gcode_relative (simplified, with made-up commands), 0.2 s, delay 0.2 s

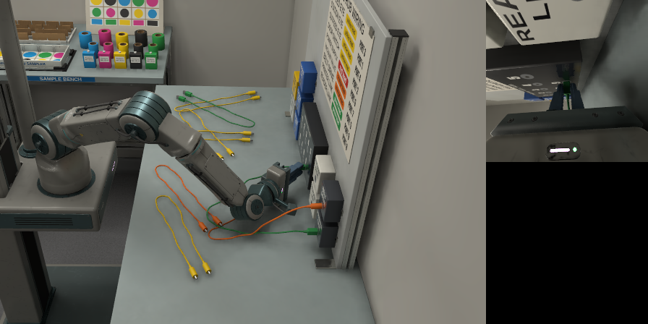R 732 -55 66, 68 73 1, 0 1 -100, 13. Base. Camera 493 -1257 968, 5 81 -59, 100 -4 4

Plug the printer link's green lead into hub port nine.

G91 G1 X-0.4 Y-0.4 Z0.0 A0.0 B0.0 C0.0 S24.8
